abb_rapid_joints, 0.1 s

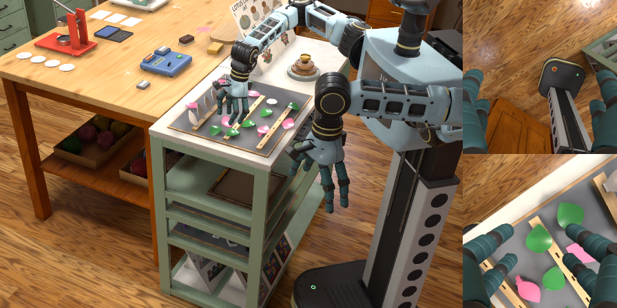R joints 101 80 -112 119 -99 68 -66, 442 -317 956, 20 7 -98, 29 -96 -1, 52, tips 19 -34 131, 19 34 131, -19 34 131, -19 -34 131. L joints -14 128 26 99 -53 91 -53, 431 349 1189, 0 0 -100, 24 -97 0, 112, tips 19 66 131, 19 -66 131, -19 -66 131, -19 66 131. Torso joints 736. Base. Camera 855 1163 1918, -22 -78 -59, -97 25 3
T_ROB_R: MoveAbsJ [101.4,79.6,-112.1,119.4,-98.5,67.8,-65.5], vmax, fine, tool0;
T_ROB_R: g_MoveTo 51.9;
T_ROB_R: Set_thumb [18.7,-34.3,131.1];
T_ROB_R: Set_index [18.6,33.8,130.5];
T_ROB_R: Set_middle [-18.6,33.6,130.5];
T_ROB_R: Set_ring [-18.6,-34.1,130.9];
T_ROB_L: MoveAbsJ [-14.4,127.7,25.5,99.0,-52.9,90.5,-53.3], vmax, fine, tool0;
T_ROB_L: g_MoveTo 111.7;
T_ROB_L: Set_thumb [18.6,66.1,131.0];
T_ROB_L: Set_index [18.6,-66.1,131.0];
T_ROB_L: Set_middle [-18.6,-66.1,131.0];
T_ROB_L: Set_ring [-18.6,66.1,131.0];
Set_torso [736.4];
Set_base [0.0,0.0,0.0];

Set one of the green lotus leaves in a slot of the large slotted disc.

T_ROB_R: MoveAbsJ [100.9,78.0,-114.2,118.2,-99.5,64.9,-65.7], vmax, fine, tool0;
T_ROB_R: g_MoveTo 52.1;
T_ROB_R: Set_thumb [18.7,-34.5,131.1];
T_ROB_R: Set_index [18.6,34.1,130.5];
T_ROB_R: Set_middle [-18.6,33.9,130.5];
T_ROB_R: Set_ring [-18.6,-34.7,130.9];
T_ROB_L: MoveAbsJ [-14.3,127.7,25.5,99.0,-52.8,90.6,-53.3], vmax, fine, tool0;
Set_base [-0.2,-0.1,0.0];
